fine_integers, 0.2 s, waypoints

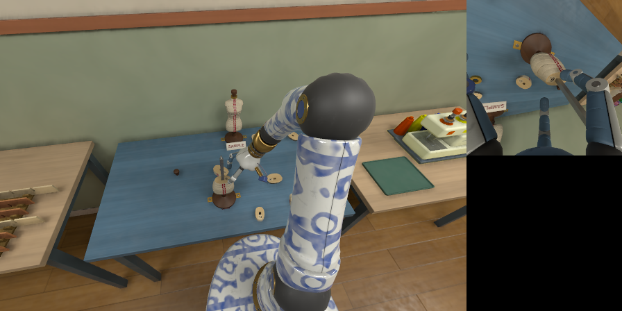R 458 65 174, 8 45 -89, 9 89 45, 108, tips 0 -111 127, 33 19 147, -32 19 146. Base. Camera 17 139 802, 65 -10 -76, -15 -99 0
45799,6453,17382,1641,30010,7157,10835,0,-11135,12659,3292,1876,14700,-3207,1903,14641,0,0,0

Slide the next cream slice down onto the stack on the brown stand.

45159,6408,17632,3802,29732,6383,10812,0,-11120,12672,3269,1875,14694,-3212,1919,14634,20,10,-2
